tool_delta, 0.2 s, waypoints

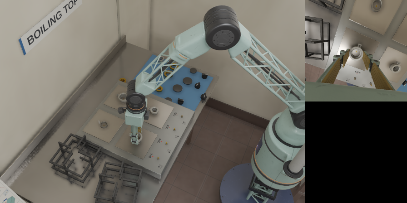R -34 1443 947, 0 100 0, 21 0 98, 57. Camera 2376, 3 78 63, 100 -3 0

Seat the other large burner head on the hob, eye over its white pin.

R500501515500500500491
